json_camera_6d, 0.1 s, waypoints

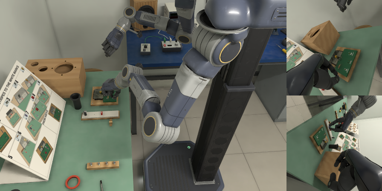R -199 -224 1254, -69 52 51, -2 69 -72, 9, tips 18 30 107, 18 64 108, 7 43 74, -10 40 66, -22 39 60. L -145 4 1139, -6 70 71, 85 40 -33, 0, tips 15 -38 124, 16 -55 125, 6 -44 66, -10 -42 59, -21 -41 53. Base. Camera 855, 1 -72 -69
{"right": {"position": [-0.199, -0.224, 1.254], "rotation": [0.727, 0.504, 0.467, -0.015, 0.691, -0.723], "gripper": 0.009, "thumb": [0.018, 0.030, 0.107], "index": [0.018, 0.064, 0.108], "middle": [0.007, 0.043, 0.074], "ring": [-0.010, 0.040, 0.066], "little": [-0.022, 0.039, 0.060]}, "left": {"position": [-0.145, 0.004, 1.139], "rotation": [0.518, -0.589, 0.621, 0.854, 0.403, -0.330], "gripper": 0.000, "thumb": [0.015, -0.038, 0.124], "index": [0.016, -0.055, 0.125], "middle": [0.006, -0.044, 0.066], "ring": [-0.010, -0.042, 0.059], "little": [-0.021, -0.041, 0.053]}, "base": [0.000, 0.000, 0.000]}

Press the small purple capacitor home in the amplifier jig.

{"right": {"position": [-0.198, -0.224, 1.255], "rotation": [0.726, 0.507, 0.465, -0.020, 0.691, -0.722], "gripper": 0.009, "thumb": [0.018, 0.030, 0.107], "index": [0.018, 0.065, 0.108], "middle": [0.007, 0.044, 0.073], "ring": [-0.010, 0.040, 0.065], "little": [-0.021, 0.040, 0.059]}, "left": {"position": [-0.151, -0.011, 1.163], "rotation": [0.509, -0.592, 0.625, 0.858, 0.402, -0.319], "gripper": 0.000, "thumb": [0.017, -0.046, 0.122], "index": [0.017, -0.047, 0.123], "middle": [0.006, -0.044, 0.065], "ring": [-0.010, -0.042, 0.059], "little": [-0.021, -0.040, 0.053]}, "base": [0.000, 0.000, 0.000]}
